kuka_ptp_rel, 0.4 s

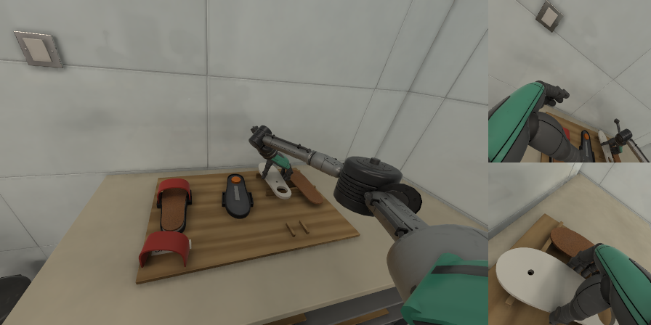R joints 90 48 -83 56 47 -95 115, 616 -514 867, 13 -4 -99, -26 -97 1, 71, tips 15 0 126, 20 88 128, 4 85 126, -13 87 122, -27 88 109. L joints 58 35 -4 101 86 -73 61, 566 156 1194, -3 -97 -23, -100 2 3, 96, tips 15 12 123, 21 -106 124, 4 -106 125, -13 -107 122, -28 -104 102. Torso joints 203. Head -31 21. Camera 160 -48 1275, 72 -49 -49, -51 -85 9

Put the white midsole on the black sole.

R: PTP_REL {A1 -0.96, A2 6.99, A3 0.62, A4 12.61, A5 -0.54, A6 5.59, A7 -8.30}
R: GRIP(56.5)
R: SET_thumb({thumb_x -1.7, thumb_y 0.2, thumb_z 0.4})
